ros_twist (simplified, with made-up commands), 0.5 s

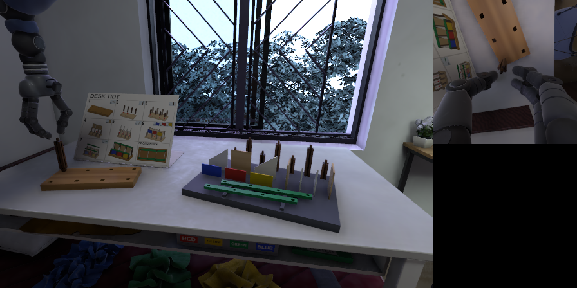R 635 137 172, 3 -2 -100, -100 7 -3, 27, tips 0 -25 177, 15 24 178, -15 24 178. Base. Camera 147 -626 367, 89 34 -31, 36 -93 1

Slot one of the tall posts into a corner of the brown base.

twist: {linear: {x: -0.032, y: -0.005, z: -0.008}, angular: {x: 0.01, y: -0.28, z: 0.01}}
gripper: {position: 0.027}
thumb: {thumb_x: 0.000, thumb_y: 0.000, thumb_z: 0.000}
index: {index_x: 0.000, index_y: 0.000, index_z: 0.000}
middle: {middle_x: 0.000, middle_y: 0.000, middle_z: 0.000}
cmd_vel: {linear: {x: 0.000, y: 0.000}, angular: {z: 0.000}}
